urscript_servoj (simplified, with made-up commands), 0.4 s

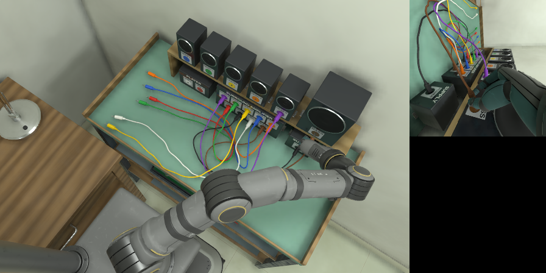R joints 24 51 -27 64 -106 -88 14, 567 -206 175, 63 7 -77, -4 100 6, 2, tips 11 29 105, 14 50 105, 5 37 54. Torso joints 589. Base. Camera 111 -148 1062, 32 21 -92, 56 -83 0
servoj([0.4187, 0.8915, -0.4630, 1.1186, -1.8444, -1.5419, 0.2513])
rq_move(249)
set_thumb([0.011, 0.029, 0.105])
set_index([0.014, 0.050, 0.105])
set_middle([0.005, 0.037, 0.054])
set_torso([0.589])
set_base([0.000, 0.000, 0.0000])

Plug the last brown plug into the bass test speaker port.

servoj([0.4275, 0.9275, -0.4572, 1.0605, -1.8366, -1.5428, 0.2741])
rq_move(255)
set_thumb([0.012, 0.035, 0.103])
set_index([0.014, 0.045, 0.104])
